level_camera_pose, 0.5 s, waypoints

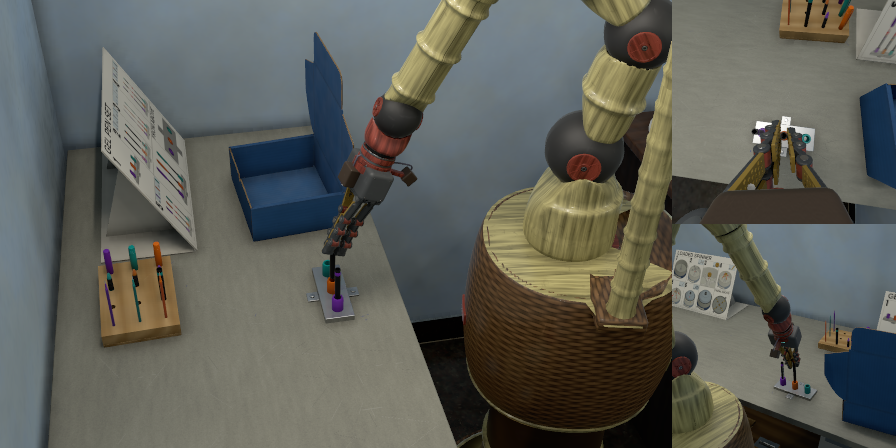R -3 1064 1316, -39 91 -14, -36 -1 93, 9. Base. Camera 1193, 0 61 79, 100 0 0
R499766579461591486464499593009 B500500500

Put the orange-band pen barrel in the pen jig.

R499769579461591486464499593000
